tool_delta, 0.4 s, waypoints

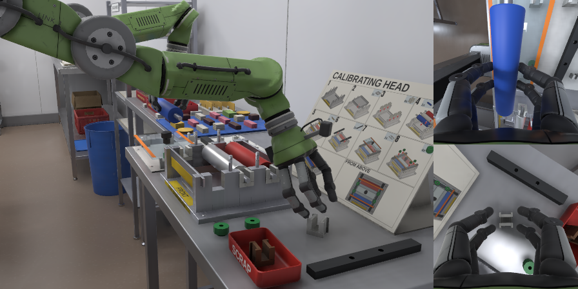R 190 331 773, 42 87 -28, -55 -1 -84, 40, tips 18 -28 147, 18 28 146, -18 28 147, -18 -28 147. L -143 239 1249, -20 98 -7, 91 21 37, 36, tips 18 26 146, 18 -26 146, -18 -26 146, -18 26 146. Base. Camera 381, 0 27 96, 100 0 0

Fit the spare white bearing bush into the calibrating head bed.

R480501534501500500499t500499500i500500500m500500500r500499500 L500500498500500500485t500466484i499549470m499549469r499453472 B500500500
